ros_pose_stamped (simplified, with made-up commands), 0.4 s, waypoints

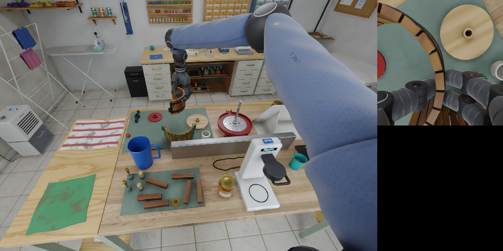R 991 -101 247, 1 -1 -100, -63 -77 0, 4, tips 0 -13 176, 15 14 177, -15 12 177. Base. Head -9 43. Camera 143 -14 814, 72 -11 -69, -15 -99 0
pose: {position: {x: 0.9914, y: -0.1012, z: 0.2467}, orientation: {x: 0.942, y: -0.336, z: 0.009, w: 0.005}}
gripper: {position: 0.0038}
thumb: {thumb_x: 0.0000, thumb_y: -0.0134, thumb_z: 0.1756}
index: {index_x: 0.0152, index_y: 0.0136, index_z: 0.1775}
middle: {middle_x: -0.0152, middle_y: 0.0121, middle_z: 0.1772}
base: {forward: 0.0000, left: 0.0000, turn_left: 0.000}
head: {pan: -0.151, tilt: 0.752}

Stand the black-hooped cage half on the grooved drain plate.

pose: {position: {x: 0.9393, y: -0.1945, z: 0.3006}, orientation: {x: 0.845, y: -0.534, z: 0.009, w: 0.001}}
gripper: {position: 0.0000}
thumb: {thumb_x: 0.0000, thumb_y: 0.0206, thumb_z: 0.1545}
index: {index_x: 0.0152, index_y: -0.0136, index_z: 0.1639}
middle: {middle_x: -0.0152, middle_y: -0.0149, middle_z: 0.1632}
